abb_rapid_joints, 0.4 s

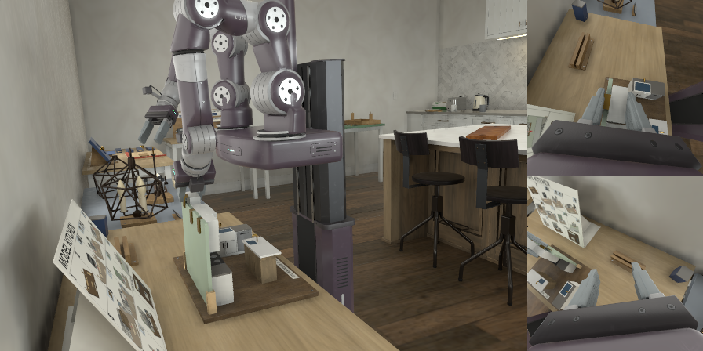R joints 49 -3 29 134 71 45 28, 320 -260 1161, 52 42 -74, 64 -77 1, 58. L joints 9 9 61 113 85 45 -6, 268 62 1035, 1 -71 -70, -100 1 -2, 38. Torso joints 862. Base. Camera 468 1127 1276, -35 -92 -19, -93 37 -5
T_ROB_R: MoveAbsJ [49.0,-2.7,29.2,133.5,70.5,45.1,28.2], vmax, fine, tool0;
T_ROB_R: g_MoveTo 57.8;
T_ROB_L: MoveAbsJ [9.0,8.9,60.8,113.0,84.6,45.0,-5.5], vmax, fine, tool0;
T_ROB_L: g_MoveTo 37.9;
Set_torso [861.7];
Set_base [0.0,0.0,0.0];

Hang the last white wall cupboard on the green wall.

T_ROB_L: MoveAbsJ [8.9,10.6,62.5,110.7,85.9,44.9,-7.3], vmax, fine, tool0;
T_ROB_L: g_MoveTo 28.1;
Set_base [0.0,0.2,0.0];
